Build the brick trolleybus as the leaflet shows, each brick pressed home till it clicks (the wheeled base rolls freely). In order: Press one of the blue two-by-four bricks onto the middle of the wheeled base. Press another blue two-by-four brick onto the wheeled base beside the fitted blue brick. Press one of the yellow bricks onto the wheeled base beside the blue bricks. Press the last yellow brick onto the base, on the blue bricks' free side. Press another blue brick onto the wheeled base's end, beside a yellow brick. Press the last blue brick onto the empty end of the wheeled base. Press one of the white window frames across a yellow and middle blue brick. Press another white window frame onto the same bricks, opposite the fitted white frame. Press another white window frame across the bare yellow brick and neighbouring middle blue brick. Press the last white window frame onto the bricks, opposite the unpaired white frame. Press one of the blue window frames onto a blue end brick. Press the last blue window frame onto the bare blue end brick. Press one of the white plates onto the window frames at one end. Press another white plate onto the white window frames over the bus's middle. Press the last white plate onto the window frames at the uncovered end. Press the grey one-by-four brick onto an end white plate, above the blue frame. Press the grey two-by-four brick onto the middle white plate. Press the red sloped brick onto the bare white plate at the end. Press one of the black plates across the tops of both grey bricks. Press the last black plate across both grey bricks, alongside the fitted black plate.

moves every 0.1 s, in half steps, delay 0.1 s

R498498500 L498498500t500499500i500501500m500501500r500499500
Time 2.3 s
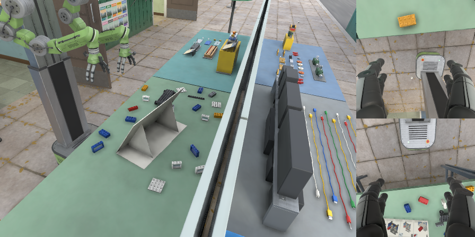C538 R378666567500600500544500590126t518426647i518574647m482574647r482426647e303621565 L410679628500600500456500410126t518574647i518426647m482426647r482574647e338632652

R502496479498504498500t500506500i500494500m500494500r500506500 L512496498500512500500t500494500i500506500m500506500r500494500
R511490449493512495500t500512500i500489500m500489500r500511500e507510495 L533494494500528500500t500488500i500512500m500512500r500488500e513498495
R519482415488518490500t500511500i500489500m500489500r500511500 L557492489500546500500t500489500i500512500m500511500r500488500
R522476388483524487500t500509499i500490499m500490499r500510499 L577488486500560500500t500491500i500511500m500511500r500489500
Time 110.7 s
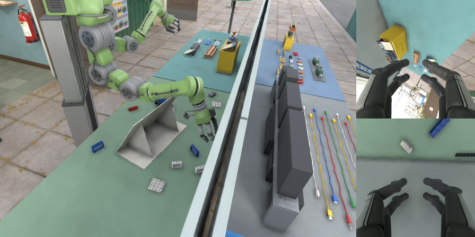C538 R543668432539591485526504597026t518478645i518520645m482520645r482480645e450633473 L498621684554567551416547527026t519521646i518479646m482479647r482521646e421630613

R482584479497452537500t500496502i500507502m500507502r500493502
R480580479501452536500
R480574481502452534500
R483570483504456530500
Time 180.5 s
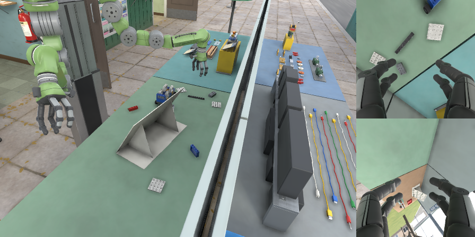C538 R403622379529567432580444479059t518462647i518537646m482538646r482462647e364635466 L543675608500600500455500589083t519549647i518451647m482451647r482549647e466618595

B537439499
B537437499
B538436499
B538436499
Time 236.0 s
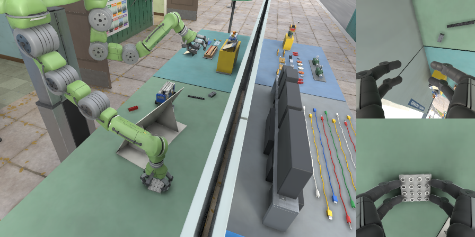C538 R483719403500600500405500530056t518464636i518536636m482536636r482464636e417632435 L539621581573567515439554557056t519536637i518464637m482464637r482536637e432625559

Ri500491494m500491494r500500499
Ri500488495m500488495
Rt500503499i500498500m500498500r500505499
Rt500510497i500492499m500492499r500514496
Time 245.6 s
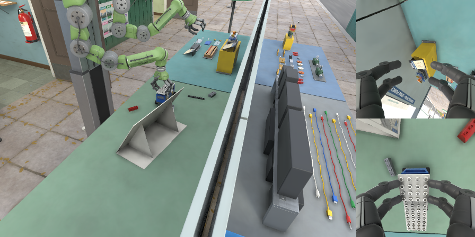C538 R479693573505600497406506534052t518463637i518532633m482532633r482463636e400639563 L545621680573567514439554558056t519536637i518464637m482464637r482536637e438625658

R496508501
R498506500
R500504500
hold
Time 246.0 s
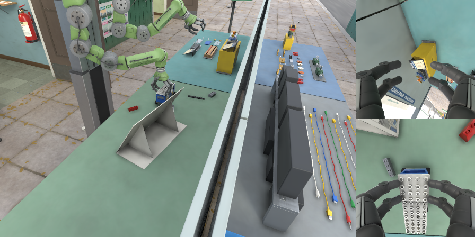C538 R479695574505600497406506534052t518463637i518532633m482532633r482463636e399640563 L545621680573567514439554558056t519536637i518464637m482464637r482536637e438625658

hold
R496498501
R498500502
R498502502
R496504501
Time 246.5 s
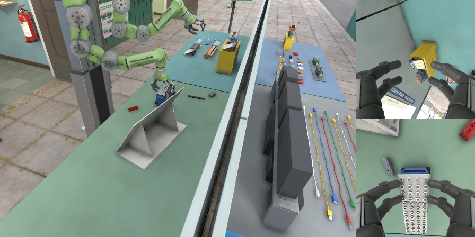C538 R479695574505600497406506534052t518463637i518532633m482532633r482463636e399640564 L545621680573567514439554558056t519536637i518464637m482464637r482536637e438625658

hold
R498502498
R502504498
R500510498
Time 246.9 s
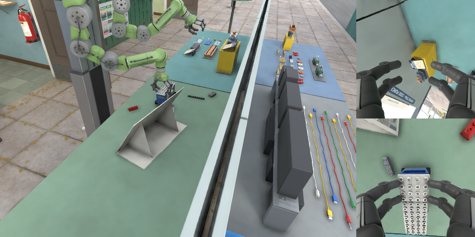C538 R479696574505600497406506534052t518463637i518532633m482532633r482463636e399640564 L545621680573567514439554558056t519536637i518464637m482464637r482536637e438625658

R498516498
R498522498500500500500m500482493
R495528497
R495532495498500502500t500515494i500483496m500483495r500523491
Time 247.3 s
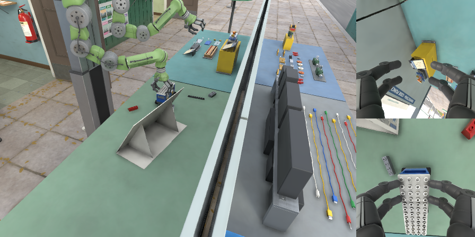C538 R479696575506600498406507533053t518464637i518532632m482532632r482463636e400640564 L544621680573567514439554558056t519536637i518464637m482464637r482536637e438625658

R495530495496500503500
R495532495500500502500
R493530495506500501500
R493530493502500502500
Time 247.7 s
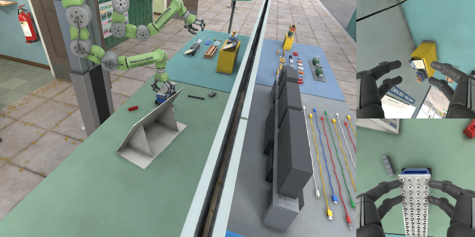C538 R479697575507600498406507533053t518464636i518533632m482533632r482464635e400641564 L544621680573567514439554558056t519536637i518464637m482464637r482536637e438625658

R493528495498500502500
R493514495496500503500
R493502495
R493500497
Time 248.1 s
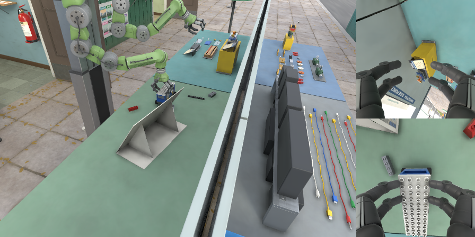C538 R479697575506600498406506533053t518464636i518533632m482533632r482464635e400641564 L544621680573567514439554558056t519536637i518464637m482464637r482536637e438625658

hold
hold
hold
R496502499
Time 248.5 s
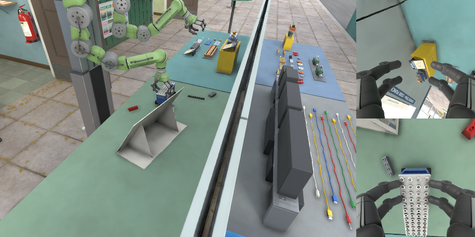C538 R479697574505600498406506534053t518464636i518533633m482533633r482464635e399641564 L545621680573567514439554558056t519536637i518464637m482464637r482536637e438625658

hold
Rt500510497i500487497m500487497r500515496
Rt500503499i500496499m500496499r500505499
R496502499500500500500t500499501i500500501m500500501r500499501
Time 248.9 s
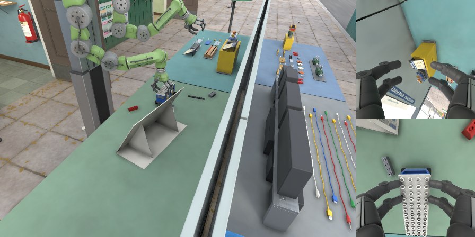C538 R479696574505600498406506534052t518464636i518533633m482533633r482464635e400640564 L545621680573567514439554558056t519536637i518464637m482464637r482536637e438625658

Rt500498502i500502503m500502503r500498503
Rt500499501
hold
R495500497
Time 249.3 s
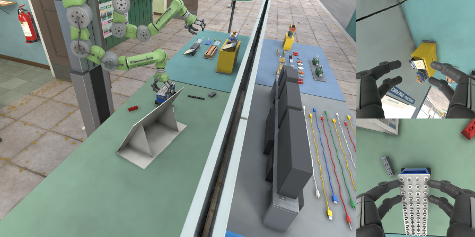C538 R479696574505600498406506534053t518463637i518531634m482535635r482462637e399640564 L545621680573567514439554558056t519536637i518464637m482464637r482536637e438625658

R497482496t500499501i500505503
R498464498
R498452500i500504501r500501499
R496454501
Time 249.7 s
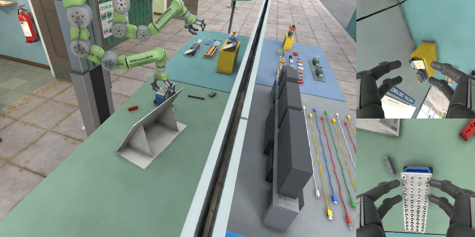C538 R479691574505600498406506534058t518462638i518536637m482535636r482462638e400638564 L545621680573567514439554558056t519536637i518464637m482464637r482536637e438625658

R496472499t500501500i500501500m500501501r500501499
Rt500501499i500499500
R500500498t500501499i500499500
hold
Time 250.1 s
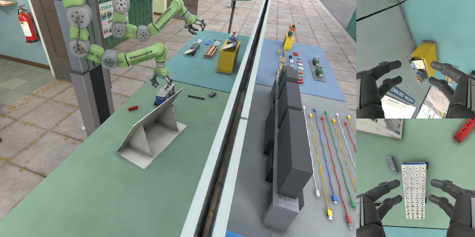C538 R478687574505600498406506533058t518463638i518537637m482536637r482463637e400637564 L544621680573567514439554558056t519536637i518464637m482464637r482536637e438625658

hold
Ri500501500m500501500
Rt500494504i500506504m500506504r500494504
Rt500482509i500518509m500518509r500482509
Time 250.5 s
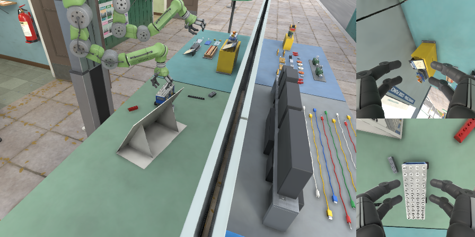C538 R479687574505600498406506533061t518461638i518538638m482538638r482462638e400637564 L545621680573567514439554558056t519536637i518464637m482464637r482536637e438625658

Rt500473509i500525510m500525510r500475510
Rt500472504i500529505m500529505r500472505
Rt500482501i500520501m500520501r500480501
Rt500491499r500490499
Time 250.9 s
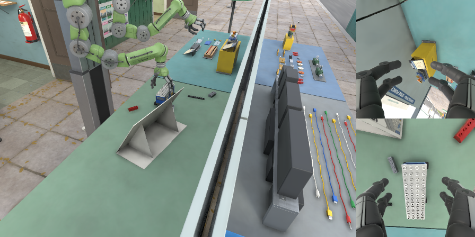C538 R479687574505600498406506533126t519429647i518571647m482571647r482429647e400637564 L545621680573567514439554558056t519536637i518464637m482464637r482536637e438625658

hold
Rt500499500
hold
R500496498500504500500t500507500i500496500m500496500r500504500
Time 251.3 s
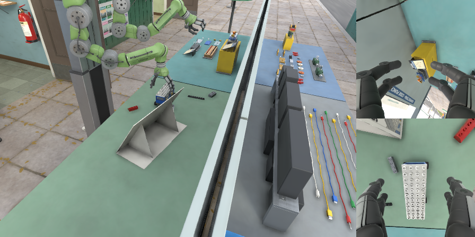C538 R479687574505600498406506533126t519426646i518574647m482574646r482426646e400637564 L545621680573567514439554558056t519536637i518464637m482464637r482536637e438625658

R508480490502518500500t500513500i500491500m500490500r500509500
R519464482502534500500i500489500m500488500r500512500
R530454476502552502500t500509500i500489500m500489500r500511500
R539454470504564501500t500506500i500489500m500489500r500511500
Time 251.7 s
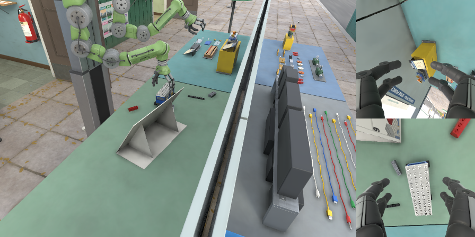C538 R483680571504600498417505555106t519439647i518562647m482561647r482439647e405634563 L544621680573567514439554558056t519536637i518464637m482464637r482536637e438625658

R545466467504572501500t500505500i500489500m500489500r500511500
R544484465504574501500t500504500i500491500m500495500r500504500
R544506465502574502500t500506500i500496500m500496500r500504500
R541530468502572502500t500497500i500498500m500496500r500504500e541496488
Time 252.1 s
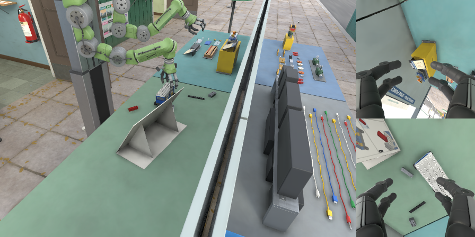C538 R492676565502600499452502588090t518445647i518551647m482552647r482447647e414631562 L545621680573567514439554558056t519536637i518464637m482464637r482536637e438625658

R537554471502564500500t500503501i500489500m500486500r500514500
R532574474502556500500t500502500i500499500m500499500r500501500
R525582479500544500500t500506500i500495500m500496500r500504500
R517578485500534498500t500502499i500504500m500506500r500495500
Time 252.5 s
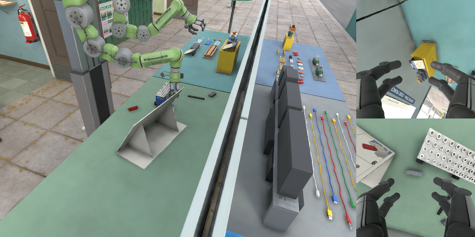C538 R500689559499600500496500600082t518448647i518546647m482545647r482454647e422632559 L545621680573567514439554558056t519536637i518464637m482464637r482536637e438625658

R510566490500520498500r500496500
R503548495502510498500
R500524498
R496508499500500498500
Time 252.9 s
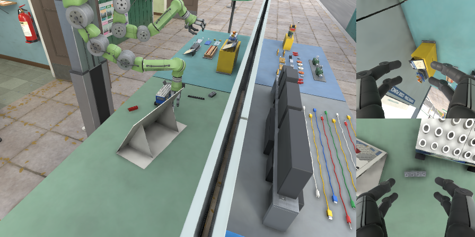C538 R503702557499600500510500600083t518450647i518549647m482549647r482451647e426634558 L545621680573567514439554558056t519536637i518464637m482464637r482536637e438625658

hold
hold
R498522498t500504500i500498500m500497500r500502500
R498544498t500506500i500496500m500495500r500505500
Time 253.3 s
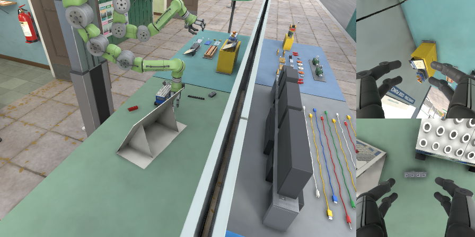C538 R503703557500600500510500600083t518450647i518549647m482550647r482450647e425635558 L545621680573567514439554558056t519536637i518464637m482464637r482536637e438625658

R496554499t500515500i500481499m500481499r500519499
R496550499t500501500i500498500m500498500r500502500
R496536501t500507500i500488499m500488499r500512499
R498518500t500494500i500508500m500508500r500493500
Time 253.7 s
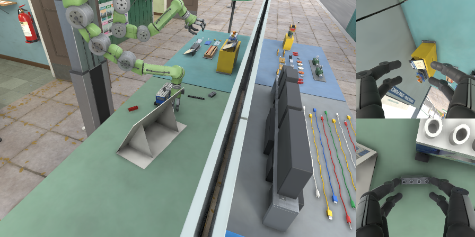C538 R502714557499600500510500600065t518459647i518540647m482540647r482460647e426636558 L545621680573567514439554558056t519536637i518464637m482464637r482536637e438625658

hold
Rt500494500i500509500
Rt500498500i500504500r500496500
Rt500503500i500497500m500497500r500503500
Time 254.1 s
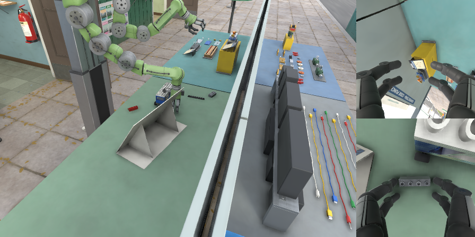C538 R502716557500600500510500600076t518454647i518546647m482546647r482455647e427636558 L545621680573567514439554558056t519536637i518464637m482464637r482536637e438625658

Rt500509500i500490500m500490500r500510500
Rt500512500i500489500m500488500r500512500
Rt500512500i500488500m500488500r500512500
Rt500499500i500500499m500488500r500512500
Rt500501500i500499500m500492500r500508500
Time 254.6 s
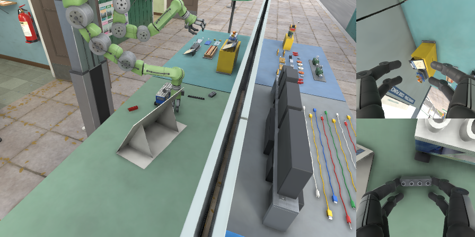C538 R502716557500600500510500600060t518463647i518539647m482534647r482466647e427636558 L545621680573567514439554558056t519536637i518464637m482464637r482536637e438625658

Rt500515496i500479495m500484495r500516495
Rt500530491i500461487m500469486r500531486
Rt500538485i500448477m500460477r500540477
R498492498t500536486m500472485r500528484
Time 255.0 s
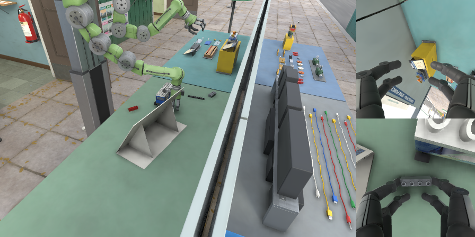C538 R502716557500600500510500600057t518465646i518538646m482514642r482486642e427636558 L545621680573567514439554558056t519536637i518464637m482464637r482536637e438625658

R498480498t500540485i500445475m500480490r500520490
R496460499t500539485
R496444499r500520489
R496440499
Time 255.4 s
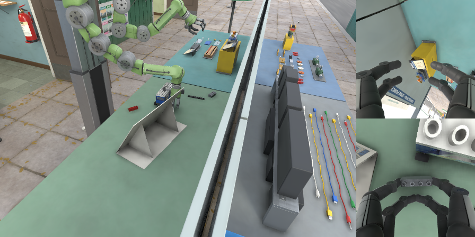C538 R502712557500600500510500600056t518466646i518538646m482505639r482495639e426636558 L545621680573567514439554558056t519536637i518464637m482464637r482536637e438625658

R498448498
R498470498500500500500
R498490498
hold
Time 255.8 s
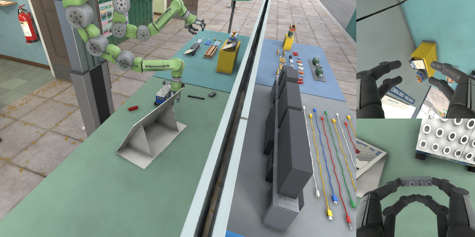C538 R502701557500600500510500600056t519466646i518538646m482505639r482495639e425635558 L544621680573567514439554558056t519536637i518464637m482464637r482536637e438625658

hold
R523492502500518500500 L486516482512512508500t500498497i500502496m500502496r500498496
R549486503500536500500 L477534466525526516500t500492494i500508494m500508494r500492494
R566480504500546500500 L474544458530534519500t500489495i500511495m500512495r500489495
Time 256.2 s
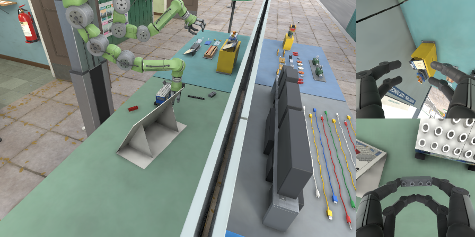C538 R506700557500600500519500598056t519466646i518538646m482505639r482495639e431631558 L543624678571569514441548565053t519535635i518466635m482466634r482534635e436627657

R568482505500550500500 L473546456530536521500i500511497m500511497r500489497
R561478511502554498500e574408504 L469548453533540522500t500495499i500509499m500510499r500490499
R534472520502562498500 L461556444537548526500t500497499m500505499r500495499
R502472524500566498500 L458558441538552528500t500496500i500505500m500505500r500495500
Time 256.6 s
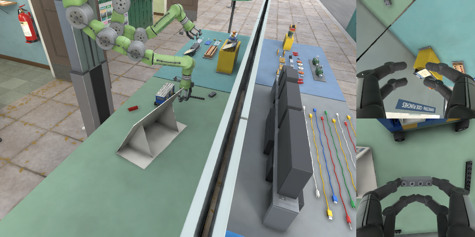C538 R519698559499600500550500587056t519466646i518538646m482505639r482495639e443617559 L538634669565575513454525585032t519525631i518477631m482477631r482523631e433629655

R463478517500558498500 L459550447531548525500t500495500i500505500m500505500r500495500
R437480510502550498500 L464542452526544521500
R421480505502552500500 L464542452524544520500t500496500
R411476503500560500500 L461548446527552523500t500496500
